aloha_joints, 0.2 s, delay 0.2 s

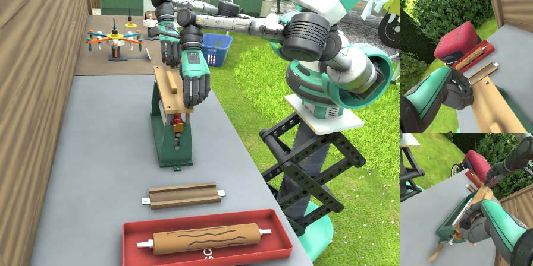R joints 108 38 -85 67 127 -89 -67, 557 -148 239, 0 -1 -100, -19 98 -1, 26, tips 15 28 124, 21 69 126, 4 70 125, -13 65 122, -27 67 110. L joints 130 16 -119 73 99 -110 134, 562 153 239, 0 0 -100, -1 -100 0, 25, tips 16 -27 125, 21 -67 126, 4 -68 126, -13 -65 121, -28 -66 109. Torso joints 223. Base. Camera 741 958 664, -23 -80 -55, -97 22 8
[2.272, 0.271, -2.069, 1.277, 1.726, -1.914, 2.339, 0.26, 0.016, -0.027, 0.125, 0.021, -0.067, 0.126, 0.004, -0.068, 0.126, -0.013, -0.065, 0.121, -0.028, -0.066, 0.109, 1.877, 0.667, -1.475, 1.173, 2.208, -1.561, -1.177, 0.27, 0.015, 0.028, 0.124, 0.021, 0.069, 0.126, 0.004, 0.070, 0.125, -0.013, 0.065, 0.122, -0.027, 0.067, 0.110, 0.223, 0.000, 0.000, 0.000]

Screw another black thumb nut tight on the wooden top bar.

[2.377, 0.587, -2.035, 1.744, 1.443, -1.492, 1.698, 0.08, 0.016, -0.041, 0.121, 0.020, -0.061, 0.124, 0.004, -0.062, 0.124, -0.013, -0.062, 0.122, -0.027, -0.064, 0.109, 2.015, 0.922, -1.622, 1.684, 1.803, -1.091, -0.066, 0.09, 0.016, 0.040, 0.121, 0.021, 0.060, 0.123, 0.004, 0.065, 0.124, -0.013, 0.064, 0.122, -0.027, 0.065, 0.110, 0.223, 0.000, 0.000, 0.000]
